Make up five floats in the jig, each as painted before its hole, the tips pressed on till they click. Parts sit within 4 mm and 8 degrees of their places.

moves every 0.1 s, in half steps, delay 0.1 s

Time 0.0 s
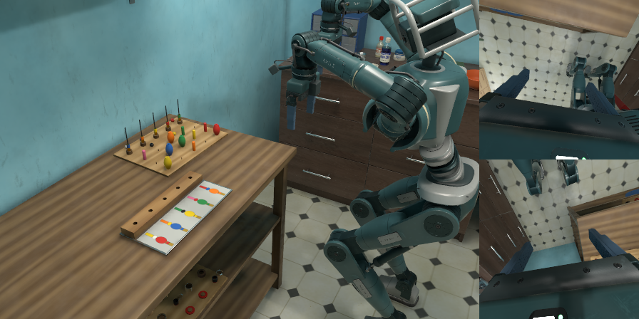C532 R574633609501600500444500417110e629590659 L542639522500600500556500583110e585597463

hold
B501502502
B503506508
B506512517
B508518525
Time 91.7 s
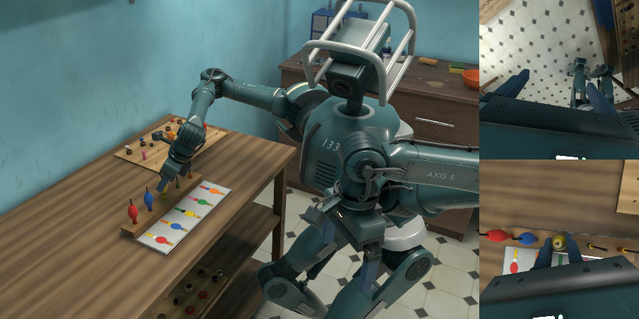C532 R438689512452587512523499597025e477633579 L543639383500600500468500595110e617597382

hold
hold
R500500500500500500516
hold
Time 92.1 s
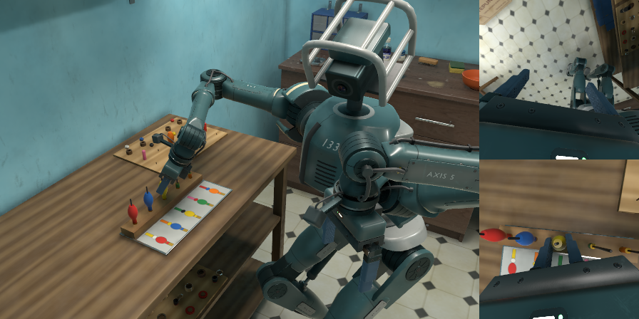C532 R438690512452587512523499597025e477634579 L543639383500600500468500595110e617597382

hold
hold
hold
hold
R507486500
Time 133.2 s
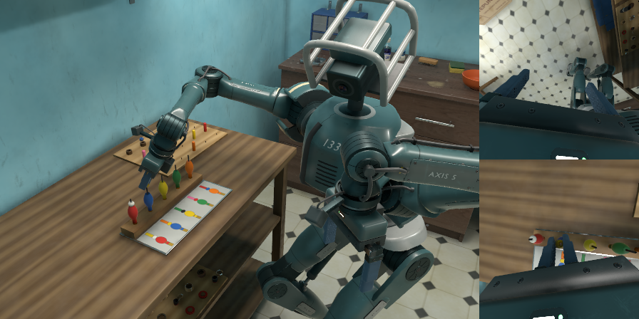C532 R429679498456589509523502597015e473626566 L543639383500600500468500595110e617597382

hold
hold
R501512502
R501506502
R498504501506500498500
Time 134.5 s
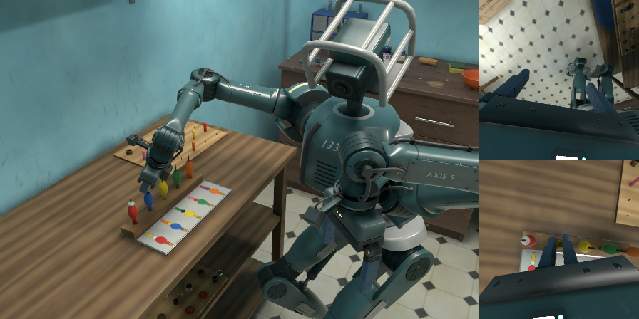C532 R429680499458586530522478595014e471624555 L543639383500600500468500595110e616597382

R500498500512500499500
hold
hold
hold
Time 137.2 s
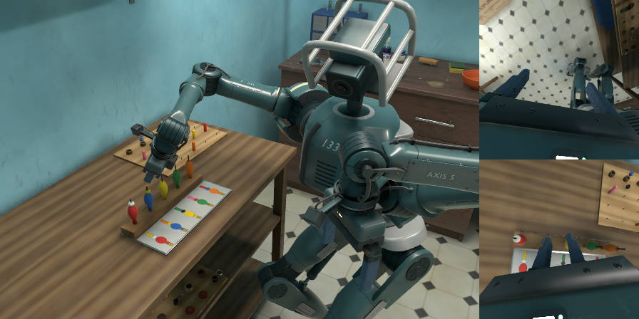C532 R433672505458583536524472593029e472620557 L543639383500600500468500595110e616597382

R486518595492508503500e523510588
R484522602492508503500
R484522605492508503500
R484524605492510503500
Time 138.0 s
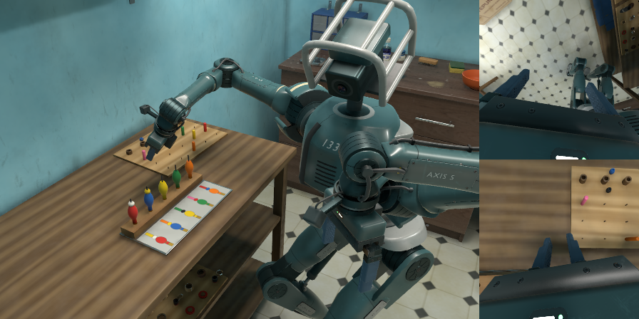C532 R426681548458586531537485592029e487629594 L543639383500600500468500595110e617597382

R484522605491510504500
R482522606491510504500
R482524606491508504500
R484524605492508503500
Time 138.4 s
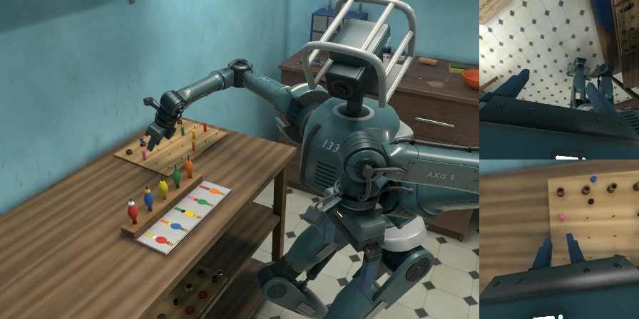C532 R422686571458586528544493590029e499634606 L543639383500600500468500595110e616598382

R485522604492508503500
R485520596494506502500
R486518585495504504500
R490514560
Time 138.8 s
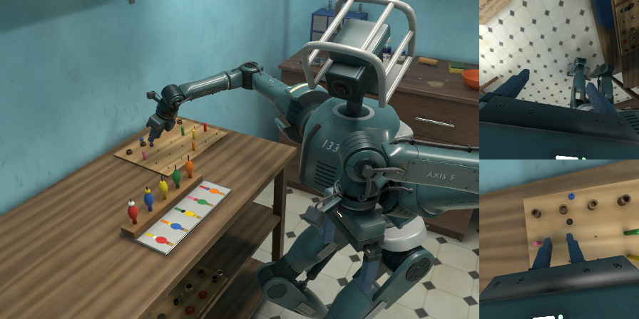C532 R419691593458587525548498588029e508639613 L543639383500600500468500595110e616598382

R495508536
R498502514500502500500
hold
hold
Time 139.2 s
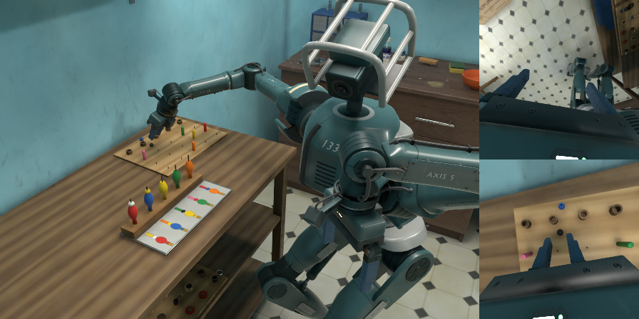C532 R418692599457587525549500587029e511641614 L543639383500600500468500595110e616598382

hold
hold
R492514506
R484528509
R478544514
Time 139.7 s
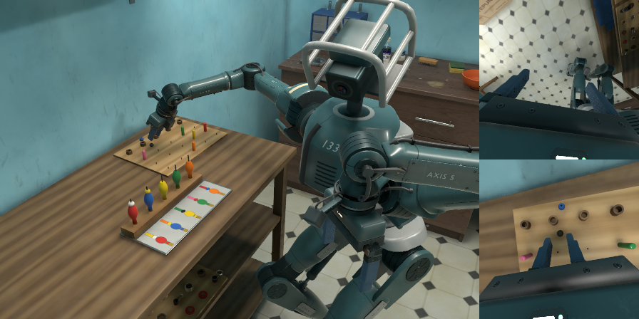C532 R417694600457587525549499587029e511641614 L543639383500600500468500595110e616598382

R475548514e479496488
R483536510e483496490
R489518506e491498494
R497508502e496498495
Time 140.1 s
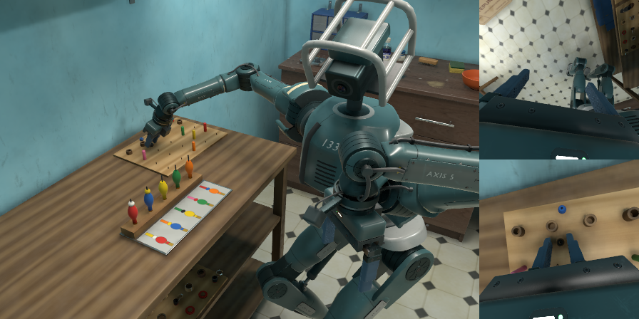C532 R413703602457587525549499587029e507640612 L543639383500600500468500595110e617597382

hold
hold
R500500500500500500471
hold
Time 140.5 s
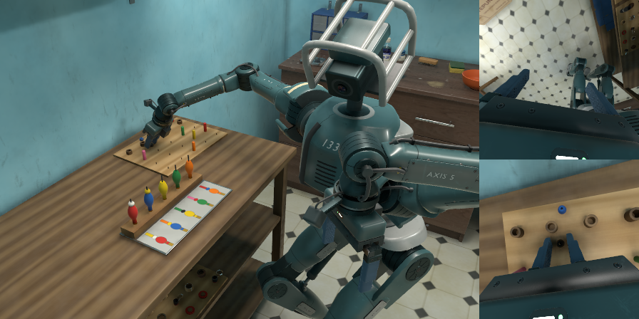C532 R413703603457587525549499587029e506640611 L543639383500600500468500595110e617597382

hold
hold
hold
hold
R502488496
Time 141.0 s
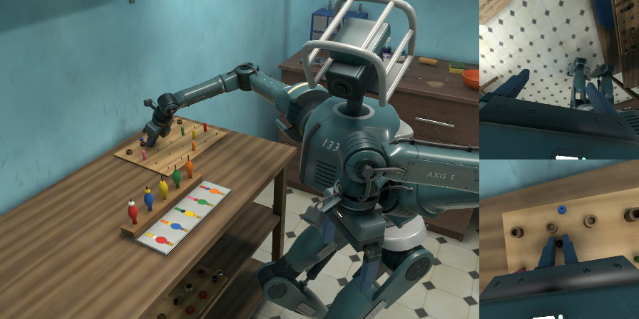C532 R413703603457587525549499587015e506640611 L543639383500600500468500595110e616597382

R504476489500498500500
R510468467
R518464441500496500500
R526462418500494500500
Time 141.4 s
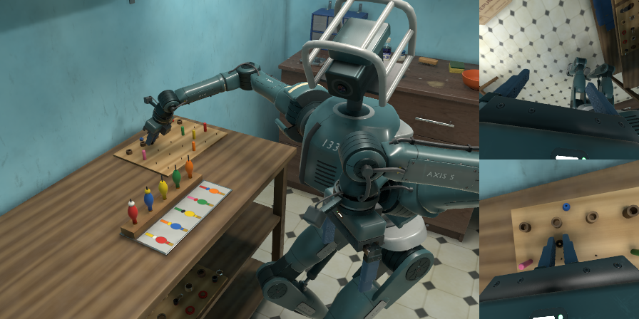C532 R414698598457587524548500588015e507639612 L543639383500600500468500595110e616597382

R531462404500492500500
R533464398500490500500
R534464395500490500500
R531466394499490498500
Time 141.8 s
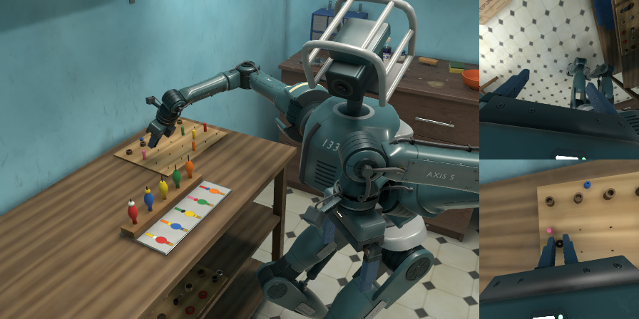C532 R421690577455586522543500590015e506638611 L543639383500600500468500595110e617597382

R531466394499490498500e466474475
R532466396500488500500
R535464396500488500500
R534466395500488497500
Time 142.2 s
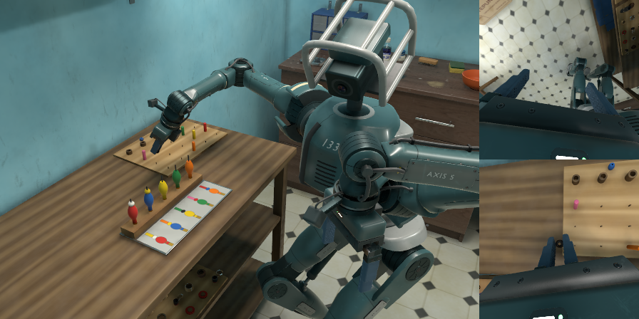C532 R429681552453586518534500594015e497633604 L543639383500600500468500595110e616597382

R532466393500490497500
R534466395500490500500e454464445
R533466398498490501500e457462440
R531472404500492500500e459468438
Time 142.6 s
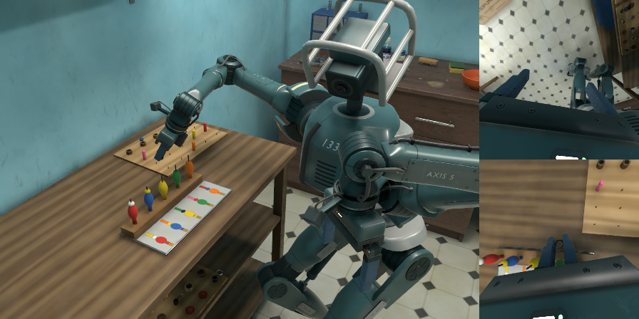C532 R435675532452587515528499596015e489627596 L543639383500600500468500595110e616597382

R527480410500492500500e462474436
R522494426499494498500e471480444
R518504444
R512512466500498500500
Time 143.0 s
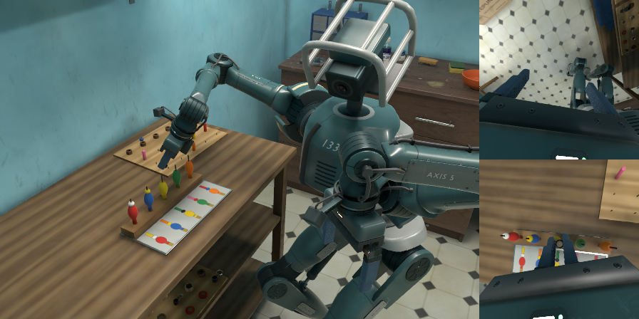C532 R441672513452587512523499597015e480621580 L543639383500600500468500595110e616598382

R505516484500498500500
R501512494
hold
hold
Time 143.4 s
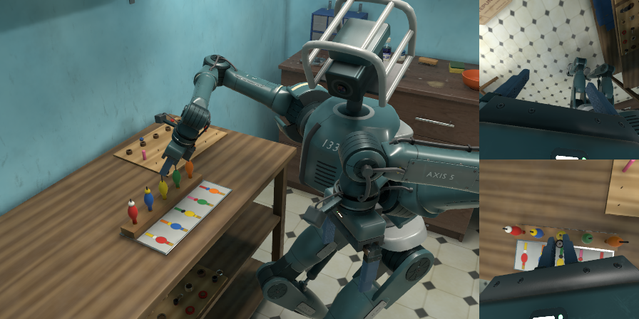C532 R442674511452587512523499597015e479621579 L543639383500600500468500595110e616598382

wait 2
R491500504
R483500508
R480502507
R484506505
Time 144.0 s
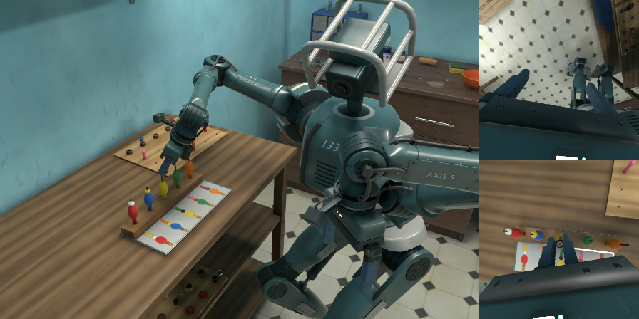C532 R440674512452587512523499597015e479622579 L543639383500600500468500595110e616598382

R488508504
R495508504
R498508501
R500512500
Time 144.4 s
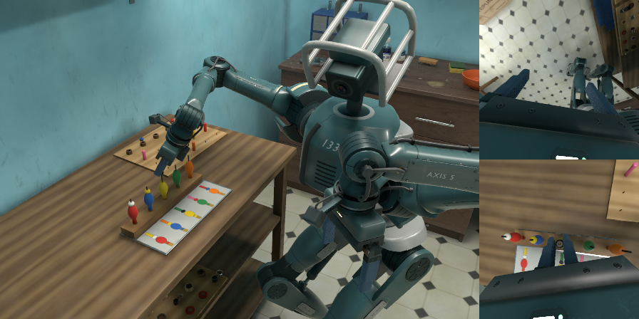C532 R437676513452587512523499597015e479623580 L543639383500600500468500595110e616598382

R500520500
R502524499
R500524500
R500522500
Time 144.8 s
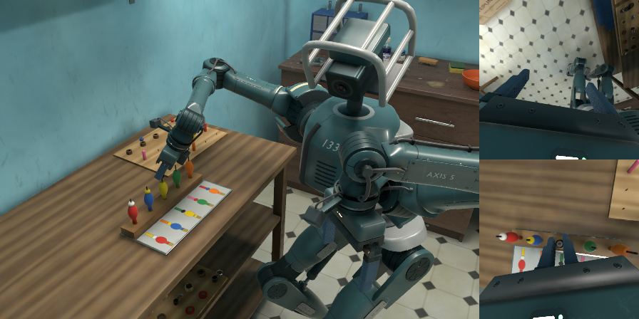C532 R437679513452587512523499597015e479625579 L543639383500600500468500595110e616598382

hold
R500504500
hold
hold
R500502500500500500514
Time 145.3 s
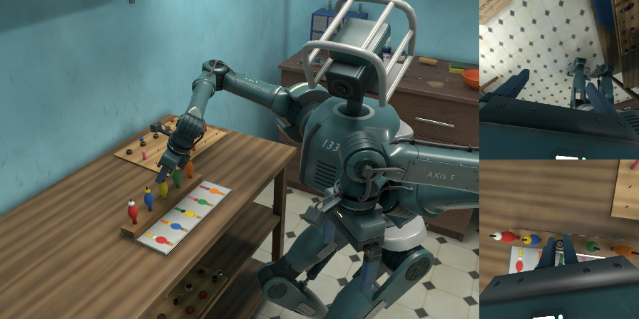C532 R437682513452587512523499597015e478626579 L543639383500600500468500595110e616598382

hold
hold
hold
hold
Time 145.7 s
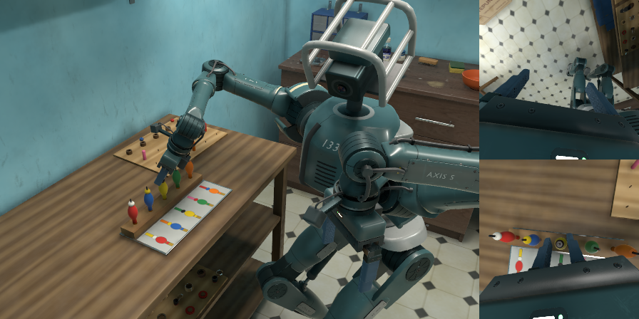C532 R437682513452587512523499597029e478626579 L543639383500600500468500595110e616598382

hold
R508486497
R515472496
R520464503
R518466514500502500500
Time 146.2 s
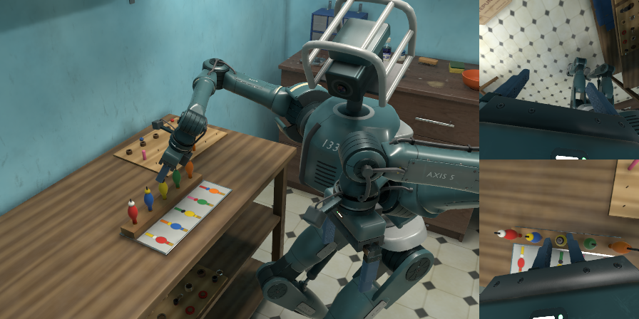C532 R440678512452587512523499597029e478625579 L543639383500600500468500595110e616598382

R516472531
R510480547500504500500
R505490566500506500500e534504552
R500500583500506500500e545514566
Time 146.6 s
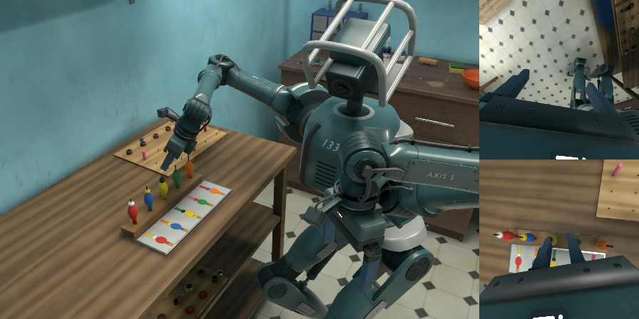C532 R442673520452587513525499597029e482624585 L543639383500600500468500595110e616598382

R495508596500506500500e554524572
R490516607502508499500
R488516611500510500500
R490518613500512500500
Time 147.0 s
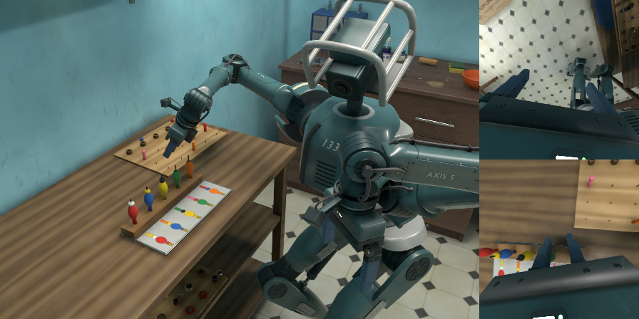C532 R441675541453587515530499595029e493628600 L543639383500600500468500595110e617597382

R488518611500512500500
R488518614503512500500
R490516613503512500500
R488516611500512500500
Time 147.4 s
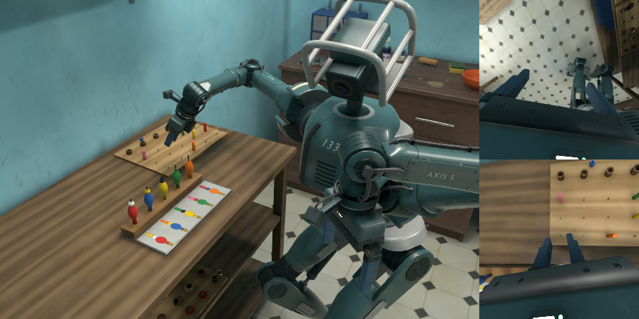C532 R439679566454587520538499593029e508637613 L543639383500600500468500595110e617597382

R488518611500512500500
R490518613500512500500
R490516613500512500500
R488516611501512502500e539522508
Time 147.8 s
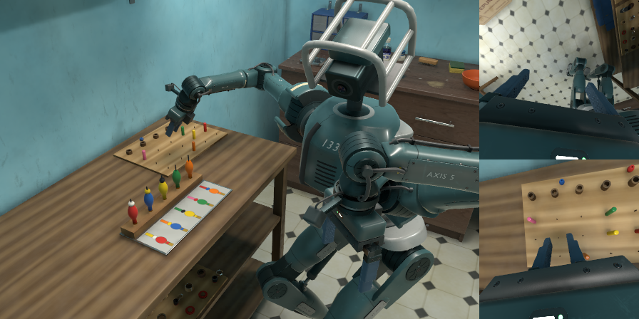C532 R436683590457587523546500589029e521643618 L543639383500600500468500595110e617597382

R490518613501512502500
R490518610500512500500
R490518613500512500500
R490516610500510500500
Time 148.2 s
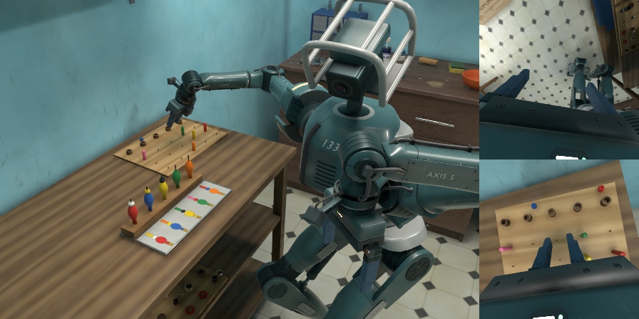C532 R434686614459587527553500584029e528646620 L543639383500600500468500595110e616598382

R490516613501508502500
R489516608501508502500e496504498
R488516601502508499500e489504496
R488514591502506499500e484498495
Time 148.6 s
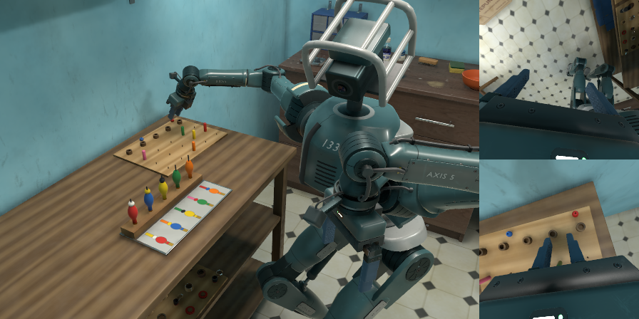C532 R432690638460587529559500581029e529647620 L543639383500600500468500595110e616597382

R492510563501504502500e486492498
R496504538e492494499
R496500515
hold
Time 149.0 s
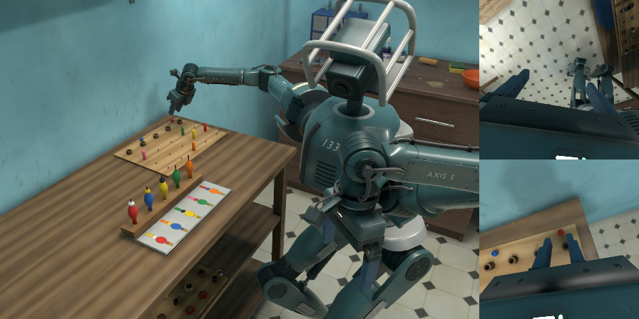C532 R431692650461587531561499579029e526646620 L543639383500600500468500595110e617597382

hold
hold
hold
R496516505
R488532511
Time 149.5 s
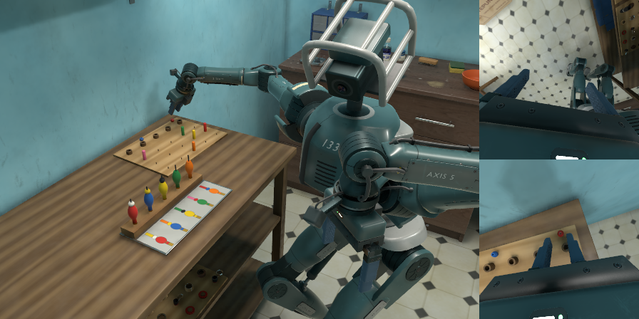C532 R430692650461587531561499579029e526646620 L543639383500600500468500595110e616597382

R481546514
R479548516
R485538514
R492520509
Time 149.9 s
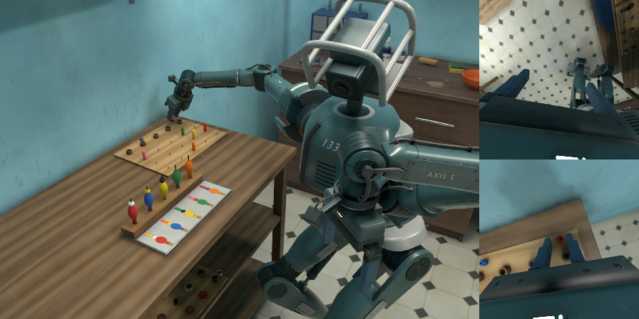C532 R427701653461587531561499579029e521644618 L543639383500600500468500595110e617597382

R497508502
hold
hold
R500500500500500500470
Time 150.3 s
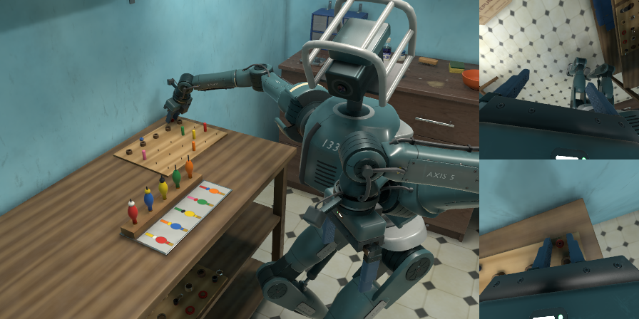C532 R426703654461587531561499579029e519643618 L543639383500600500468500595110e617597382

hold
hold
hold
hold
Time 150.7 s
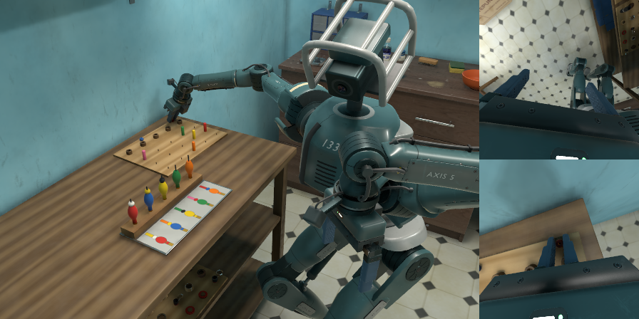C532 R426703654461587531561499579015e519643618 L543639383500600500468500595110e617597382

hold
R502484499
R501470494
R502462486499498498500
R504460475
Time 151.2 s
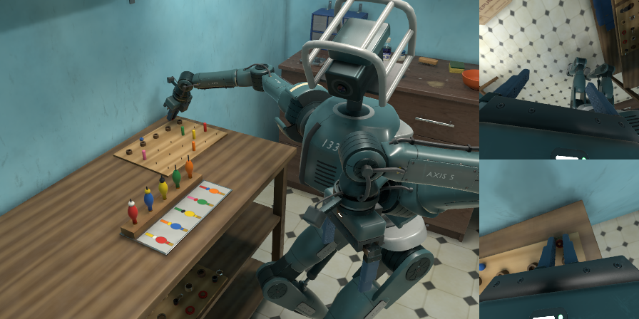C532 R426700654461587531561499579015e520643618 L543639383500600500468500595110e616597382

R508460457500496500500
R511464442500494500500
R515468426500494500500
R515474414500494500500
